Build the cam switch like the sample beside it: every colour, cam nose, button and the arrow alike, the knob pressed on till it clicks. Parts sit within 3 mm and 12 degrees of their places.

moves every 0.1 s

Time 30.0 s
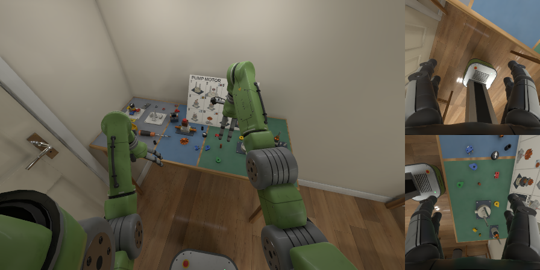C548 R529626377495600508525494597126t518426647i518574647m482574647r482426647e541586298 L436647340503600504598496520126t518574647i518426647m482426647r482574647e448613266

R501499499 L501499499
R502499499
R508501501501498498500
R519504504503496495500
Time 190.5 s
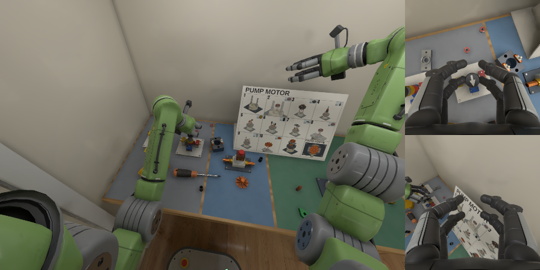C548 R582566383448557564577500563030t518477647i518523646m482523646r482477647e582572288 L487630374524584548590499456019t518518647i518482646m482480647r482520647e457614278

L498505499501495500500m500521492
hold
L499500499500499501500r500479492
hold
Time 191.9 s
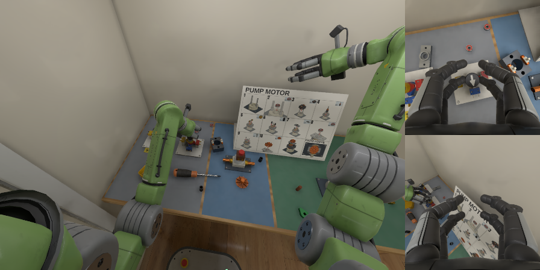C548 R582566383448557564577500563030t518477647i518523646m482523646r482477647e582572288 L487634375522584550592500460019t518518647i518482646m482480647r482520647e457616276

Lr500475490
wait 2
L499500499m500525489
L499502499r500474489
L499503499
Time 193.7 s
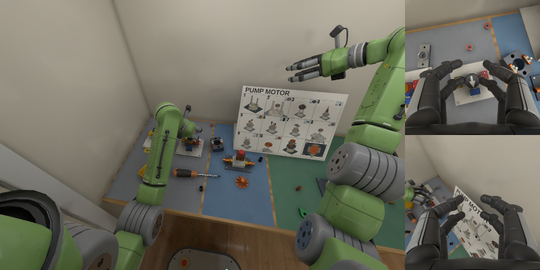C548 R582566383448557564577500563030t518477647i518523646m482523646r482477647e582572288 L487635375522584550592500460037t518526647i518473646m482479645r482521645e457618276

Lm500505499r500494499
Lm500504500r500495499
Lm500503500r500496499
Lm500502500r500498500
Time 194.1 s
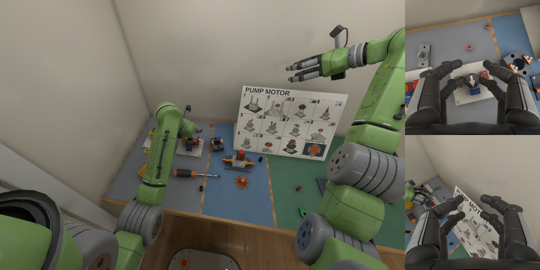C548 R582566383448557564577500563030t518477647i518523646m482523646r482477647e582572288 L487635375522584550592500460037t518526647i518473646m482478646r482521645e457618277

Lm500501500r500499500
Lm500501500r500499500
Lm500499500r500501500
Lm500498500
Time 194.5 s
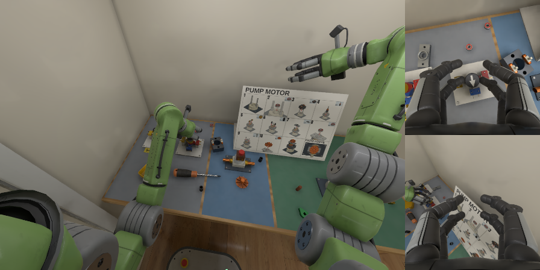C548 R582566383448557564577500563030t518477647i518523646m482523646r482477647e582572288 L487635375522584550592500460037t518526647i518473646m482478646r482522646e457618277

Lm500498500r500502500
Lm500497501r500503501
Lm500497501r500503501
Lr500503501
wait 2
L499493499
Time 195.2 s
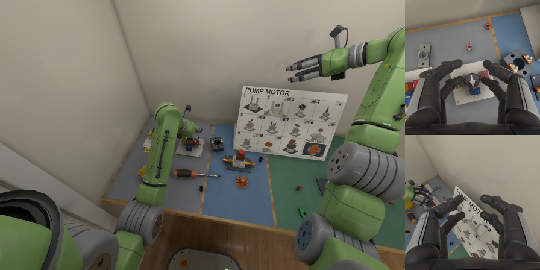C548 R582566383448557564577500563030t518477647i518523646m482523646r482477647e582572288 L487635375522584550592500460037t518526647i518474646m482474647r482526647e457618277

L499487499t500497500i500502500m500503500r500497500
L499486499t500491500i500508500m500509500r500491500
L500489499t500489500i500512500m500511500r500489500
L500494499t500495498i500507498m500508498r500492498
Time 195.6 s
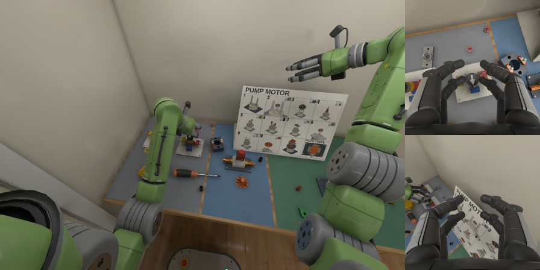C548 R582566383448557564577500563030t518477647i518523646m482523646r482477647e582573288 L486631375522584550592500460023t518519647i518480647m482481647r482519647e458616278

Lt500483493i500524490m500525489r500475489
Lt500498500i500503500m500502500r500498500
Lt500494499i500508498m500508498r500492498
Lt500505503i500492505m500494504r500506504
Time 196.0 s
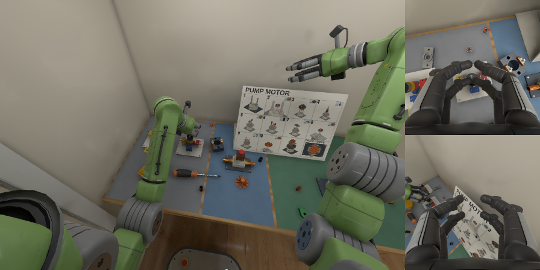C548 R582566383448557564577500563030t518477647i518523646m482523646r482477647e582572288 L487630375522584550592500460003t518511645i518491644m482491644r482509644e458616278

Lt500499502i500499503m500500503r500500503
Li500499503
Lt500497501i500503501m500503501r500497501
Lt500495500i500505500m500506500r500494500
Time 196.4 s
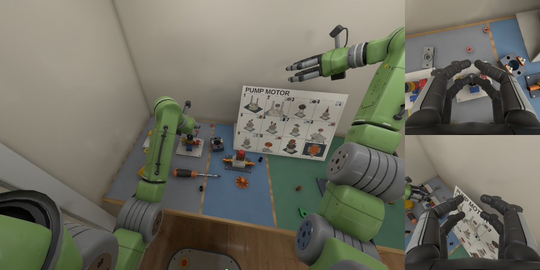C548 R582566383448557564577500563030t518477647i518523646m482523646r482477647e582572288 L487630375522584550592500460004t518510647i518490647m482491647r482509647e458616278

Lt500495500i500505500
L499499499t500493497i500511495m500511495r500489495
Lt500479488i500530481m500531480r500469480
Lt500474484i500536475m500537474r500463474
Lt500482490i500526484m500528483r500472483
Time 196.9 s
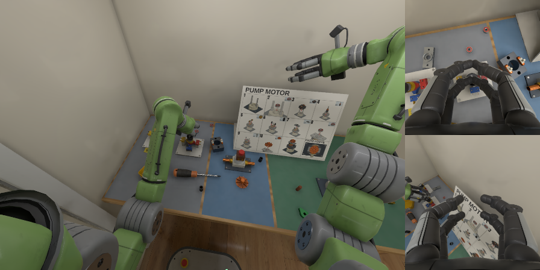C548 R582566383448557564577500563030t518477647i518523646m482523646r482477647e582572288 L487630375522584550592500460000t518504646i518495646m482495646r482505646e458616278

L499500499t500490494i500517491m500518490r500482490
L499502500t500497498i500506497m500507496r500493496
L499505500t500500499i500502499m500504498r500497498
L499507499m500504498
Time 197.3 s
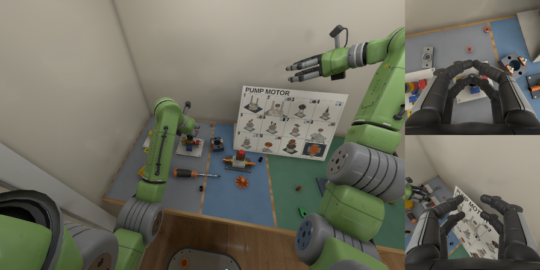C548 R582566383448557564577500563030t518477647i518523646m482523646r482477647e582572288 L486631375522584550592500460000t518507646i518494646m482494646r482506646e458616278

L499507499m500504498
L499510499m500503498r500496498
L499512499
L499513499r500497499
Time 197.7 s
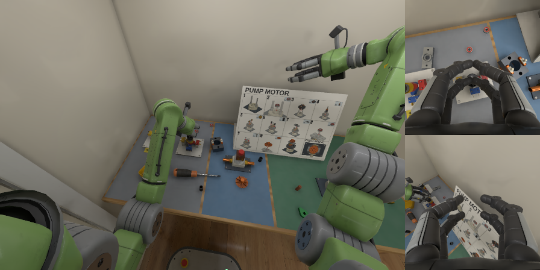C548 R582566384448557564577500563030t518477647i518523646m482523646r482477647e582573289 L486632376522583551592500460000t518507646i518494646m482494645r482506645e457617278

L498514499
L498514499
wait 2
L498517499m500503500
L498520499
L498522499
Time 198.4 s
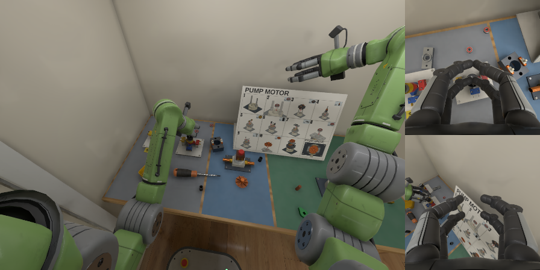C548 R582566384448557564577500563030t518477647i518523646m482523646r482477647e582573289 L486632376522583551592500460000t518507646i518494646m482494645r482506645e457617278

L498524499
L498525499r500497500
L498526499m500503500
L498527499
hold
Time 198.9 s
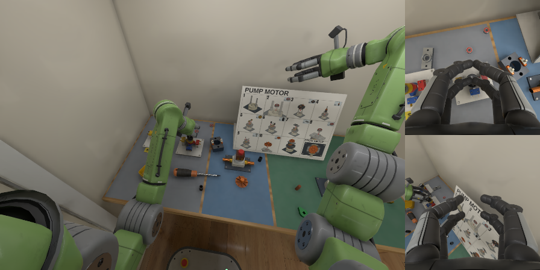C548 R582566384448557564577500563030t518477647i518523646m482523646r482477647e581573290 L487632377522583552592500460000t518507646i518494646m482493644r482506644e457618279

hold
L498522499
L498517499
L498509499
L498501498m500503500r500498500
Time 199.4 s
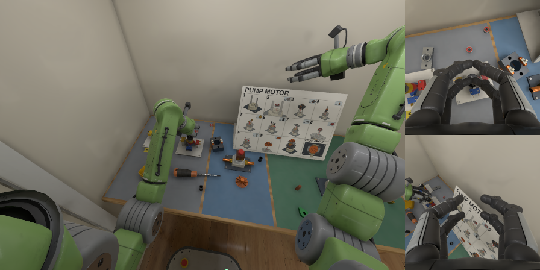C548 R582566384448557564577500563030t518477647i518523646m482523646r482477647e581573289 L486632376522584550592500460000t518507646i518494646m482494644r482506644e457617279

L498497498t500504500i500496500m500496501r500504501
L498494498t500515501i500485501m500483502r500517502
L499493498t500521501i500478501m500476502r500524502
Lt500517500i500481501r500520501
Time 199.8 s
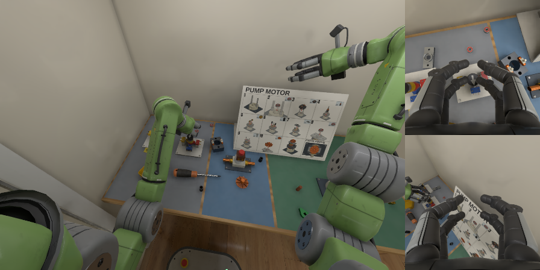C548 R582566383448557564577500563030t518477647i518523646m482523646r482477647e582572288 L486630375522584550592500460022t518520647i518482647m482481647r482520647e458615278

Lm500489500r500511500
Li500496500r500503500
Lm500500499
Lt500499501m500501500r500499500
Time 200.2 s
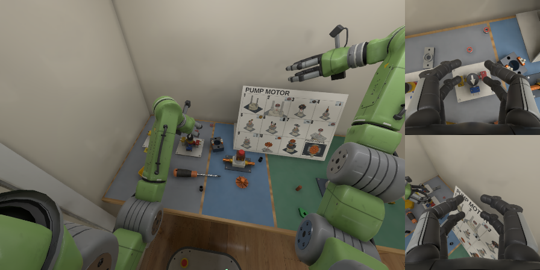C548 R582566383448557564577500563030t518477647i518523646m482523646r482477647e582572288 L486630375522584550592500460041t518529646i518472647m482470647r482530647e458615278

L499500499
L499503499t500499500r500499500
L499506499m500501500r500499500
L499510499i500501500r500499500
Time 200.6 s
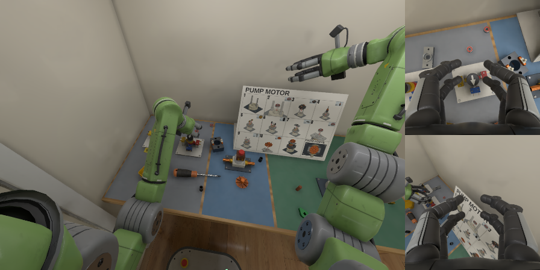C548 R582566383448557564577500563030t518477647i518523646m482523646r482477647e582572288 L486631375522584550592500460040t518528647i518472647m482471647r482529647e457616278

L499512499m500501500r500498500
L499510499m500501500
L499506498
hold
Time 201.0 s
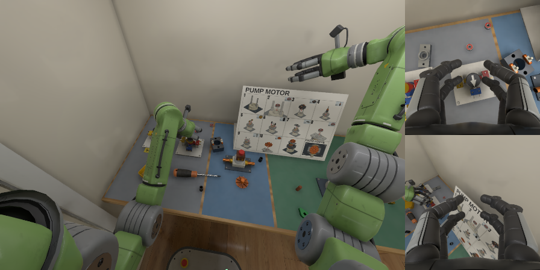C548 R582566383448557564577500563030t518477647i518523646m482523646r482477647e582572288 L486636375522584550592500460039t518528646i518472647m482472647r482527647e457618276

L500500499
hold
Lt500496500i500506500m500505500r500494500
L499500499
Lt500496500i500506500m500505500r500494500
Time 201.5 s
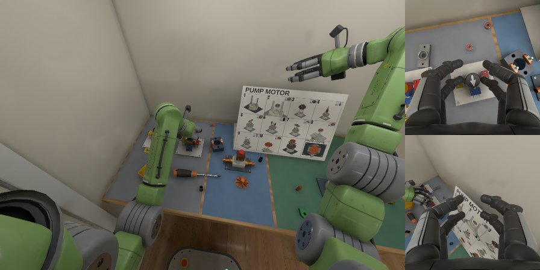C548 R582566383448557564577500563030t518477647i518523646m482523646r482477647e582572288 L486636375522584550592500460033t518525646i518476647m482475647r482524647e457618276

Lt500496500i500504500m500505500
Lt500498500i500504499m500503499r500496499
Lt500496499i500508497m500508498r500490497
Lt500493497i500513495m500513495r500485494
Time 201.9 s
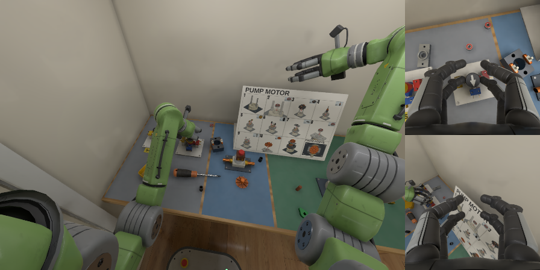C548 R582566383448557564577500563030t518477647i518523646m482523646r482477647e582572288 L486636375522584550592500460023t518521646i518482646m482479646r482522647e457618276

Lt500491497i500513495m500514495r500483494
Lr500483494
Lt500498499r500484494
Lt500507503i500487505m500499501r500499500
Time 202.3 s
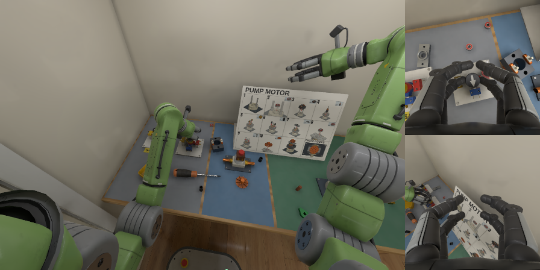C548 R582566383448557564577500563030t518477647i518523646m482523646r482477647e582572288 L486636375522584550592500460003t518513643i518494641m482480646r482521646e457618276

hold
Lr500498500
L499498499
L499496499
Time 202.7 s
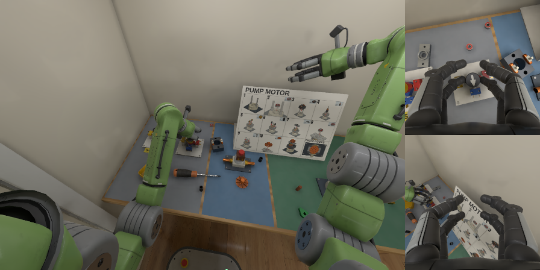C548 R582566383448557564577500563030t518477647i518523646m482523646r482477647e582572288 L486636375522584550592500460023t518520646i518481646m482479647r482523647e457618276

L499495500m500501500r500495499
hold
L499499499
Lr500494499
hold
Lt500506500i500493500m500495500r500500499
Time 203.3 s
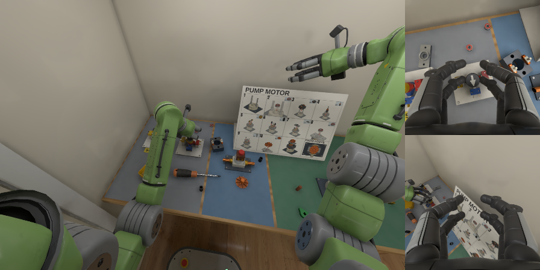C548 R582566383448557564577500563030t518477647i518523646m482523646r482477647e582572288 L486635375522584550592500460024t518520646i518481646m482479647r482522647e457617277

Lt500507500i500492500m500492499r500503498
Lr500504498
Lm500497500r500504499
hold
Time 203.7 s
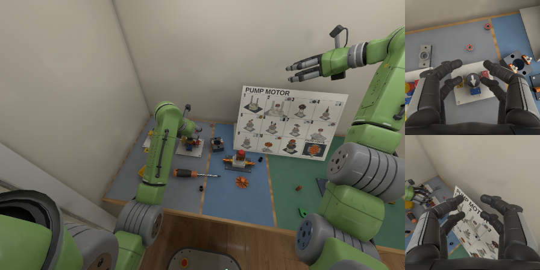C548 R582566383448557564577500563030t518477647i518523646m482523646r482477647e582572288 L486635375522584550592500460038t518527646i518473647m482472646r482526646e457617277

Lr500502501
hold
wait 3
L499490499
L499479499
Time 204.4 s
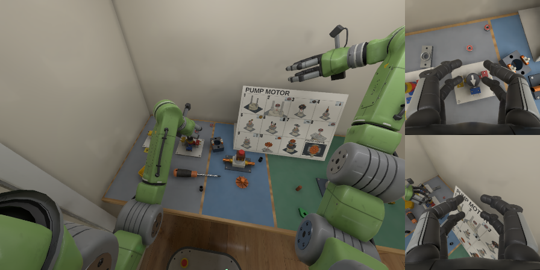C548 R582566383448557564577500563030t518477647i518523646m482523646r482477647e582572288 L486632375522584550592500460038t518527646i518473647m482472647r482528647e457617277

L500470501501500499500
L501464504503500498500
L503458508506500497500
L505456512509500497500
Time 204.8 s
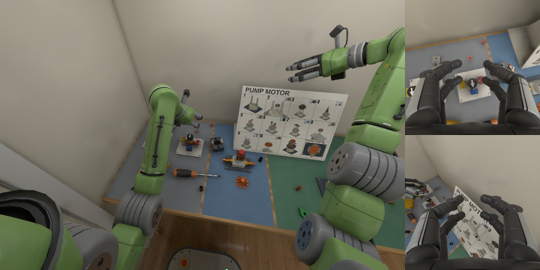C548 R582566383448557564577500563030t518477647i518523646m482523646r482477647e582573288 L488616378525580555592499460038t518527646i518473647m482472647r482528647e458611281

L505459512509500497500
L504465511507500497500
L503472509505500497500
L502479506504500498500
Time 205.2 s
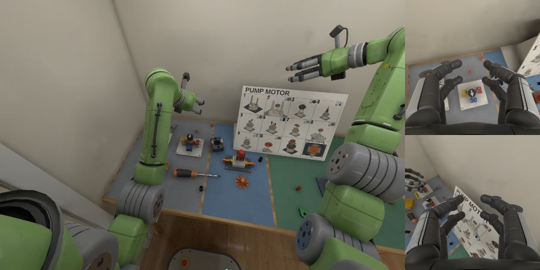C548 R582566383448557564577500563030t518477647i518523646m482523646r482477647e582572288 L490601383528573562592499460038t518527646i518473647m482472647r482528647e459605286

L501488502
hold
L499499499501500500500
hold
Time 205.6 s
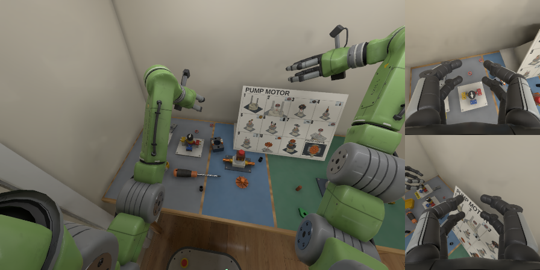C548 R582566383448557564577500563030t518477647i518523646m482523646r482477647e582572288 L490600383528572563592500460038t518527646i518473647m482472647r482528647e459604286

hold
hold
hold
hold
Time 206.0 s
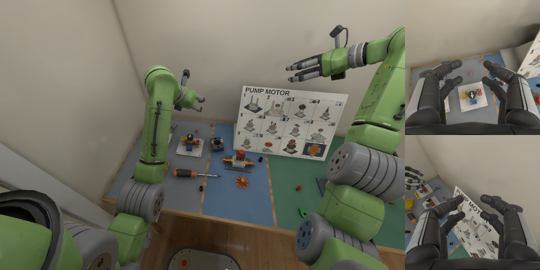C548 R582566383448557564577500563030t518477647i518523646m482523646r482477647e582572288 L490600383528572563592500460038t518527646i518473647m482472647r482528647e459605286

hold
hold
hold
hold
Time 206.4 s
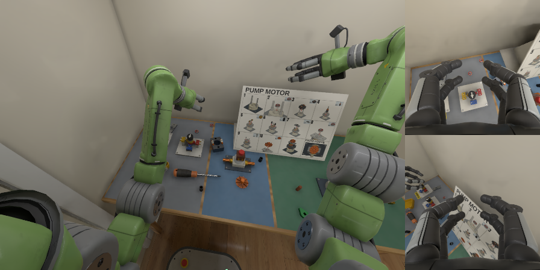C548 R582566383448557564577500563030t518477647i518523646m482523646r482477647e582572288 L490600383528572563592500460038t518527646i518473647m482472647r482528647e459605286

done
